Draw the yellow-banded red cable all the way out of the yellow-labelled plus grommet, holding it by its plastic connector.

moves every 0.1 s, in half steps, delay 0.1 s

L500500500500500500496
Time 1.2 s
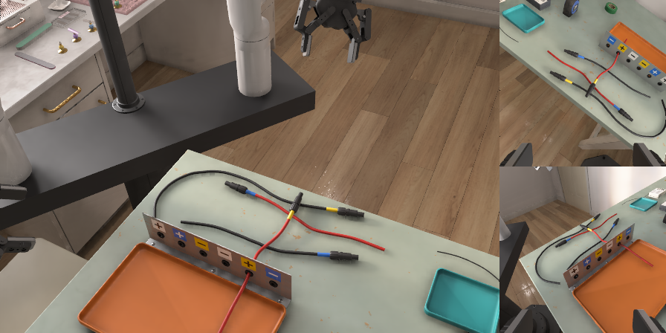C544 R408633365573557539538514408085e333546399 L526630456484577439405472490086e483527540

L494510486497504497500
L484528464494510495481
L475544444491516492500
L473552435491520489500
L473552435490520488485
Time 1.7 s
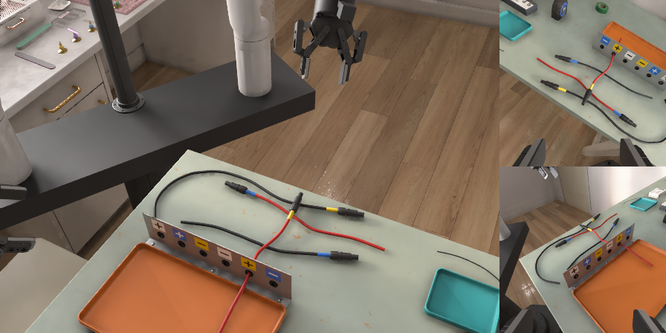C544 R408633365573557539538514408085e333546399 L523637446481575437403476500067e490527537

L474552440488518489500e576510459
L475550447490516490483e581514463
L480546451491516492500e584518466
L481542458491514492494e582522470
L486538465493512493500e574524473
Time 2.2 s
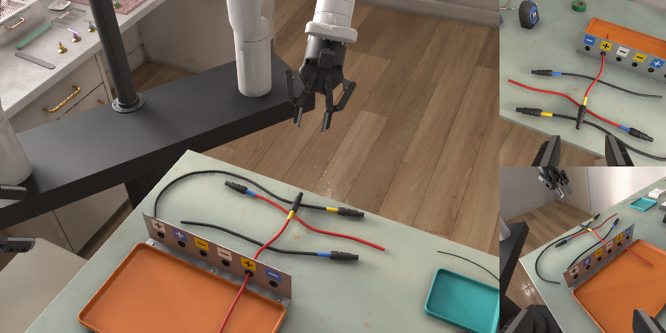C544 R408633365573557539538514408085e333546399 L516651431477572434403486519040e511530525

L486536468493510493500
L489532468493510493500
L488534472494510495500
L489534474494510495500e535524453
L486536474494510495500e519524441
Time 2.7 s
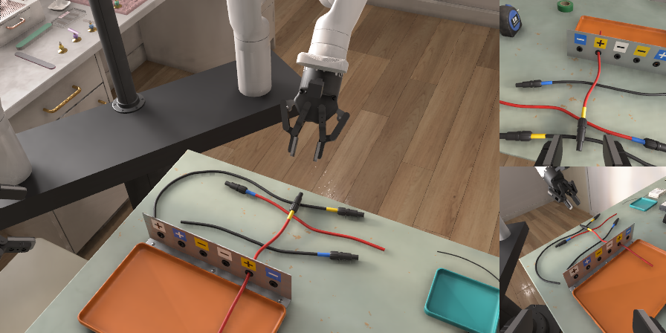C544 R408633365573557539538514408085e333546399 L513661422474569433405493530038e528537516

L489538471494510495500e507524433
L490540472494510495500e504526430
L491538475493510493500
L494524483
L497508494499502499500
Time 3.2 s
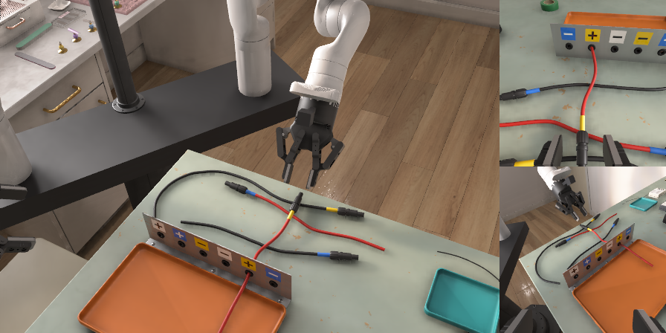C544 R408633365573557539538514408085e333546399 L510672415470567432408499539038e533544499

hold
L500500500
hold
L498512496
L495526490
L495536487
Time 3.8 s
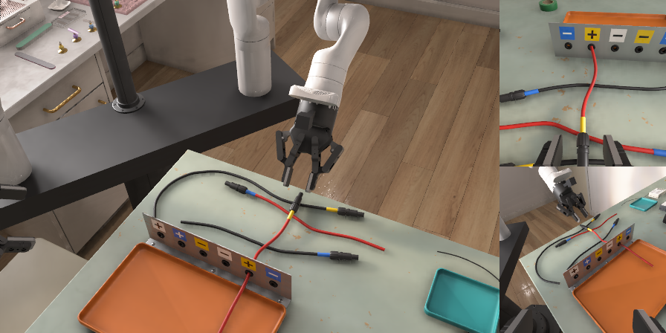C544 R408633365573557539538514408085e333546399 L510673414470567432408500540038e533546496

L497536486
L495532490e494522456
L495524493e486514462
L498514496e491508481
hold
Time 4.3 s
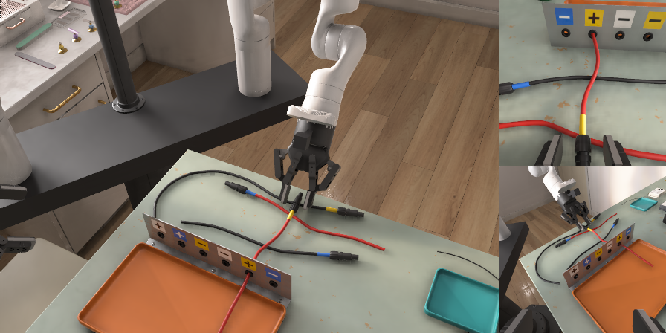C544 R408633365573557539538514408085e333546399 L508681411470567432408500540038e534552485

hold
L500498500500500500462
hold
hold
hold
hold
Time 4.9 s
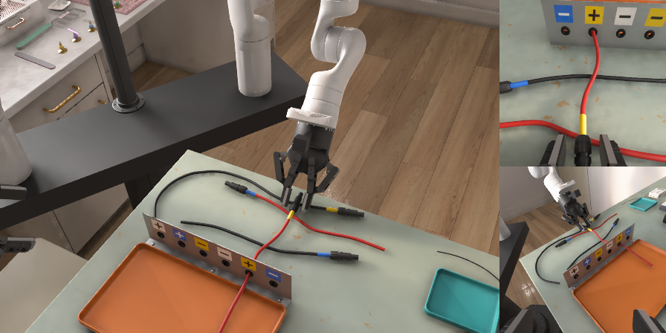C544 R408633365573557539538514408085e333546399 L508682411470567432408500540025e534552484

hold
hold
hold
L506484511
L512468525
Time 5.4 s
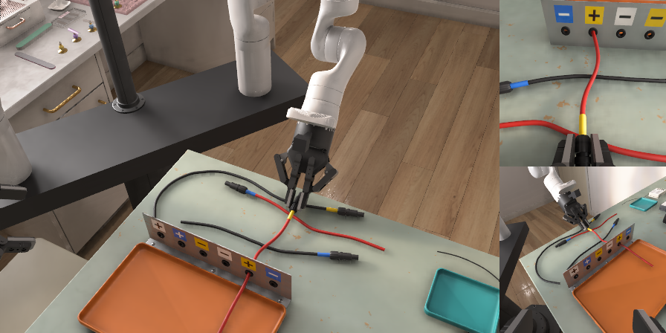C544 R408633365573557539538514408085e333546399 L508682411470567432408500540014e534552484

L523464543
L530470555
L536474564
L535478565500500500500
L537480567
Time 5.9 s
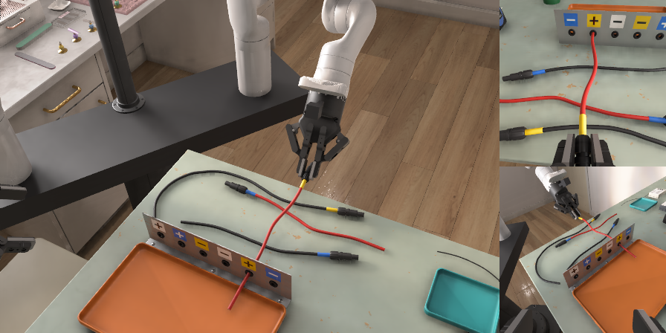C544 R408633365573557539538514408085e333546399 L516673425471567432408500539014e533544499

L535478565
L535470562501498501500
L533458558
L530440553500500500500
L524424544
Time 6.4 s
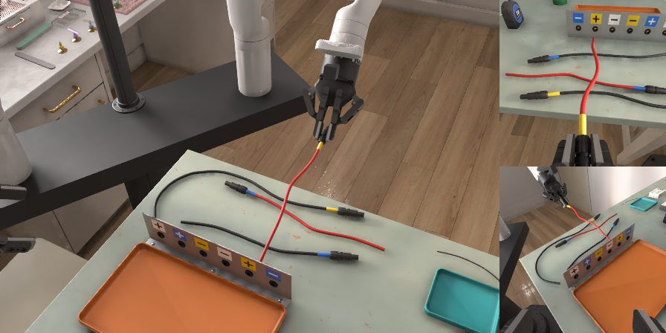C544 R408633365573557539538514409085e333546399 L525663443472567431407500538014e529537515

L515414528e410464545
L509412514501500501500
L503424506
L503442503
L501468499
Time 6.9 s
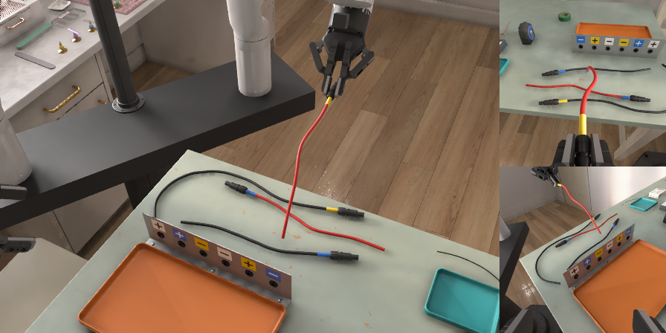C544 R408633365573557539538514409085e333546399 L528642449472567431407500537014e507529528

hold
hold
hold
hold
hold
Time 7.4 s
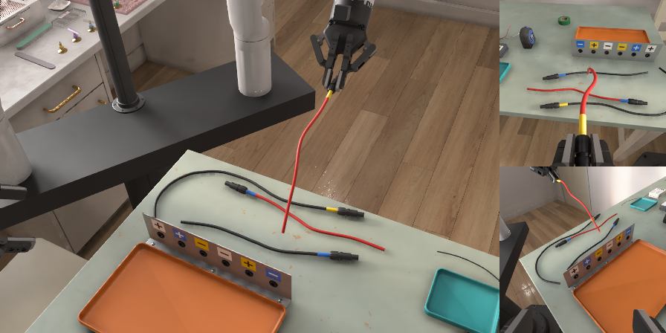C544 R408633365573557539538514408085e333546399 L528639449472567431407500538014e504528529

hold
hold
L495498485500490500500
L489496468500482500500
L483494457501474499500
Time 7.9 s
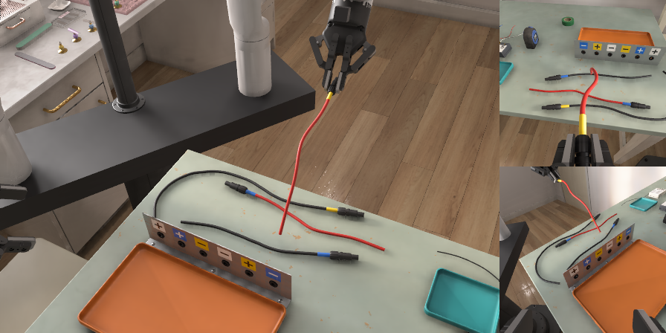C544 R408633365573557539538514408085e333546399 L528639446475567430406499533014e503528530

L481494450501468499500
L477492451500468497500
L477492454500468497500
L476494458501470499500
L476494461501472499500
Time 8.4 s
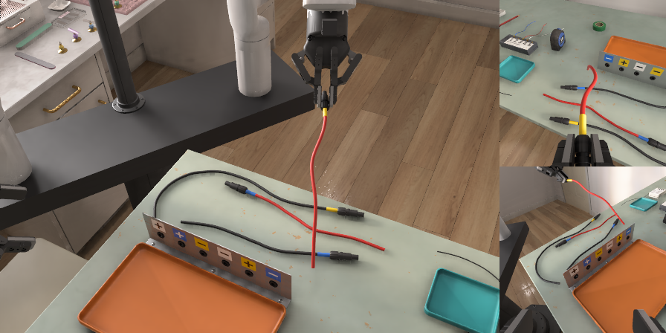C544 R408633365573557539538514408085e333546399 L522638433495568427400500506014e493527534

L476494464501472499500
L475494466501474499500
L472494466500474500500
L470496467500474500500
L469498469501474499500
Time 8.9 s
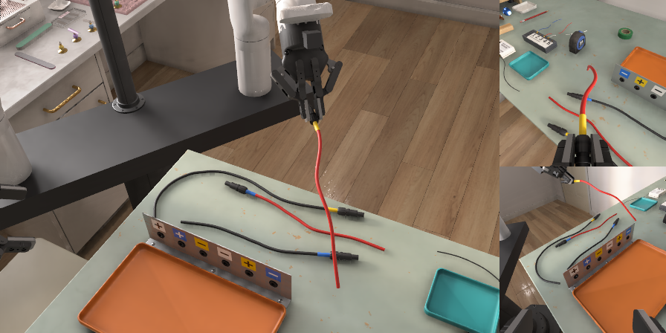C544 R408633365573557539538514408085e333546399 L516637423513569429402499481014e491527535

L469496469500474500500
L468496467499476499500
L466498469499476499500
L465500470500474500500e501506441
L462498470500474500500
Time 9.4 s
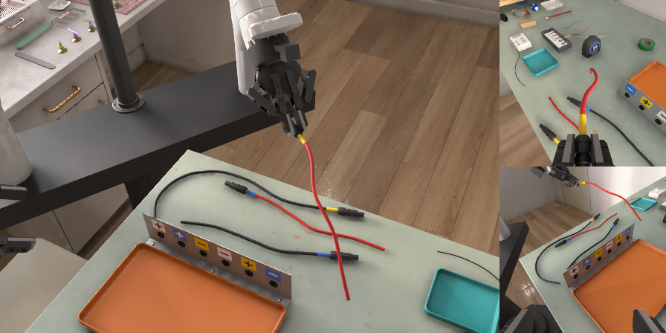C544 R408633365573557539538514408085e333546399 L507636414530569434409499458014e495527525

L459510470501472499500
L456520468501472499500
L462544473500478497500e475526403
L475570483499486499500
L490584490497492497500
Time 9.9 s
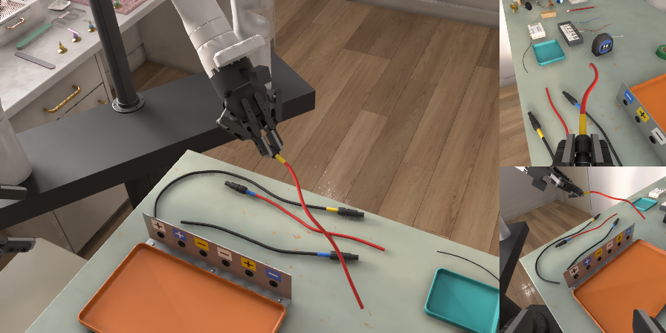C544 R408633365573557539538514408085e333546399 L497643407544570444421500438014e492532503

L496586496497498497500
L497586500497500497500
L500588503497500497500
L500590503
L500586503
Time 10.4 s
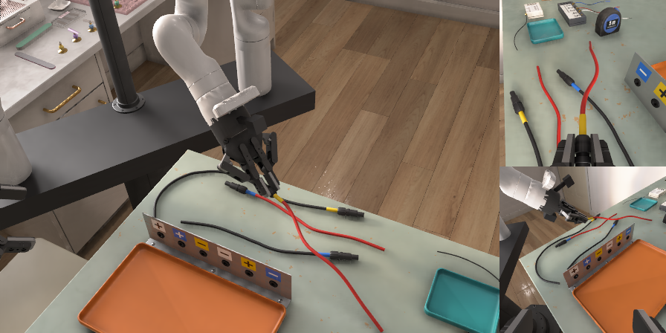C544 R408633365573557539538514408085e333546399 L496667406547567443423500436014e485543480

L499576501
L500556500
L501536501
L500516503
hold
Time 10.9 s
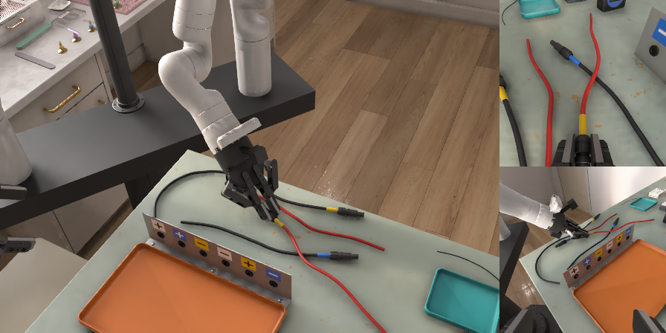C544 R408633365573557539538514408085e333546399 L496683406547567443423500436014e481555465

L500500500
hold
L501498499500500500514
hold
L500500500
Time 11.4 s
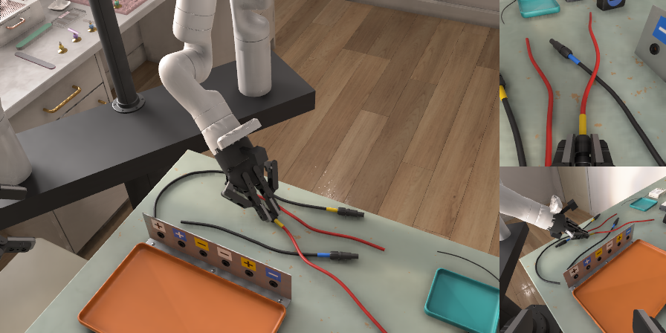C544 R408633365573557539538514408085e333546399 L496683406547567443423500436014e481555464

hold
hold
L497482503
L496458507500500500540
L490432510500500500540
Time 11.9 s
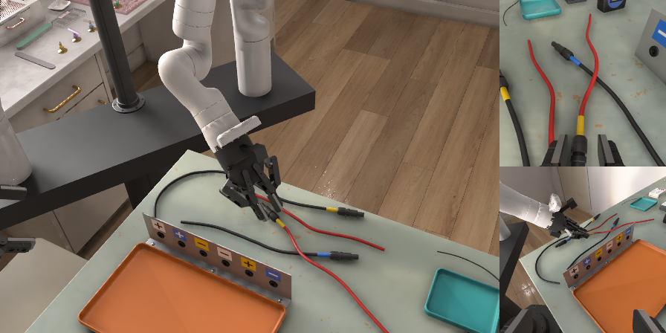C544 R408633365573557539538514409085e333546399 L495680406547567443423500436031e481554465

L488420516500500500540
L482410516500500500536
L482414519
L485428516
L489446515
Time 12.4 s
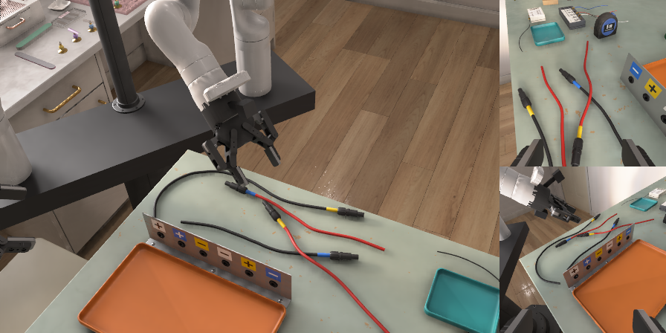C544 R408633365573557539538514409085e333546399 L492658411547567442423500437075e482539486

L493468507
L499488501500500500500
hold
hold
hold
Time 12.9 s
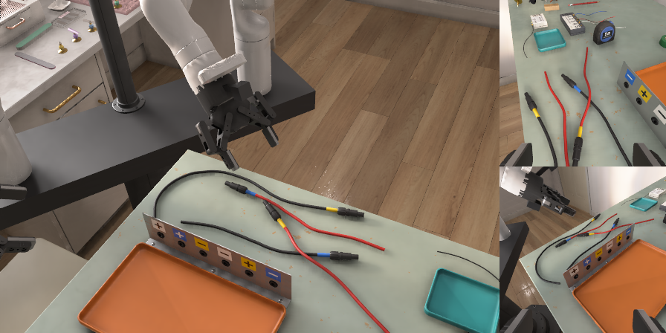C544 R408633365573557539538514409085e333546399 L490652412547567443423500437086e484535494

hold
hold
hold
hold
hold
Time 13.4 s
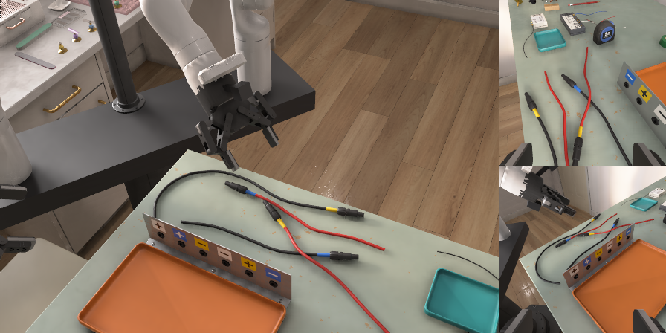C544 R408633365573557539538514408085e333546399 L491652412547567443423500437086e484536494

hold
hold
hold
hold
hold
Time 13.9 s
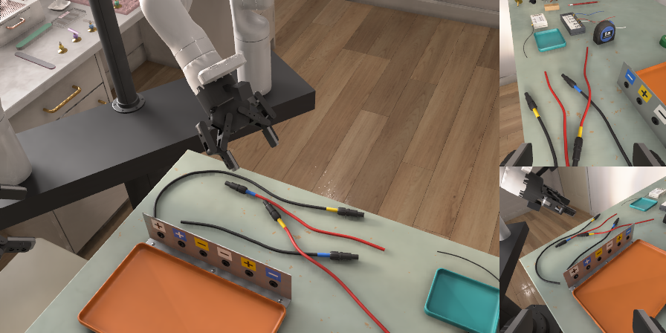C544 R408633365573557539538514408085e333546399 L491652412547567443423500437086e484536494

hold
hold
hold
hold
hold
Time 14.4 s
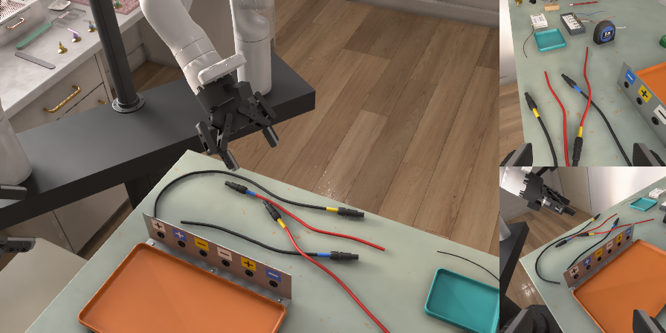C544 R408633365573557539538514408085e333546399 L491652412547567443423500437086e484536494

done
